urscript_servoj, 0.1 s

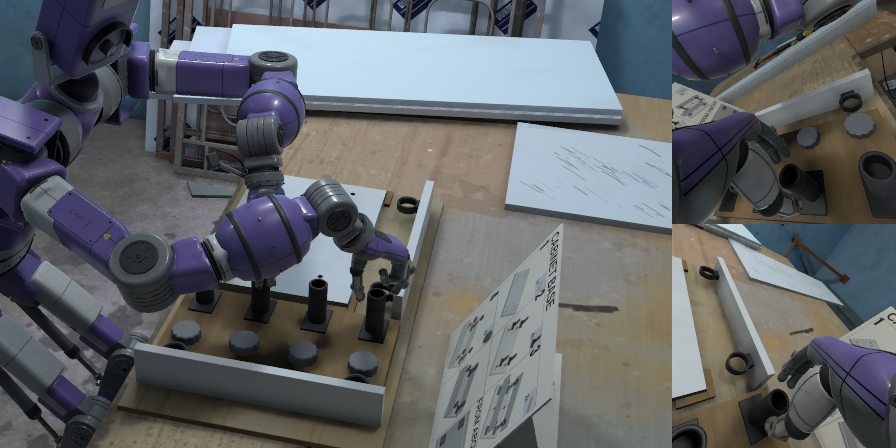R joints 110 32 -60 72 74 -70 -5, 675 -122 903, 0 0 -100, 77 64 0, 47, tips 15 16 124, 24 78 126, 6 78 125, -10 40 66. L joints 122 18 -84 103 76 -61 22, 476 -121 904, 0 0 -100, -42 91 0, 48, tips 15 -16 124, 24 -78 125, 6 -78 125, -10 -40 66. Torso joints 312. Base. Camera 854 -1510 1941, -15 82 -55, 98 21 5
servoj([1.9190, 0.5548, -1.0550, 1.2632, 1.2977, -1.2182, -0.0894]) # right
rq_move(131) # right
set_thumb([0.015, 0.016, 0.124]) # right
set_index([0.024, 0.078, 0.126]) # right
set_middle([0.006, 0.078, 0.125]) # right
set_ring([-0.010, 0.040, 0.066]) # right
servoj([2.1273, 0.3186, -1.4626, 1.8043, 1.3228, -1.0698, 0.3915]) # left
rq_move(128) # left
set_thumb([0.015, -0.016, 0.124]) # left
set_index([0.024, -0.078, 0.125]) # left
set_middle([0.006, -0.078, 0.125]) # left
set_ring([-0.010, -0.040, 0.066]) # left
set_torso([0.312])
set_base([0.000, 0.000, 0.0000])

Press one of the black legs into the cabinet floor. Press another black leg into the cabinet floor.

servoj([1.8871, 0.5656, -1.0882, 1.2664, 1.2970, -1.1613, -0.0939]) # right
rq_move(151) # right
set_thumb([0.015, 0.020, 0.124]) # right
set_index([0.024, 0.073, 0.126]) # right
set_middle([0.006, 0.073, 0.125]) # right
set_ring([-0.010, 0.040, 0.067]) # right
servoj([2.0947, 0.3238, -1.5073, 1.8103, 1.2746, -1.0238, 0.4036]) # left
rq_move(148) # left
set_thumb([0.015, -0.019, 0.124]) # left
set_index([0.024, -0.074, 0.125]) # left
set_middle([0.006, -0.074, 0.125]) # left
set_ring([-0.010, -0.040, 0.067]) # left
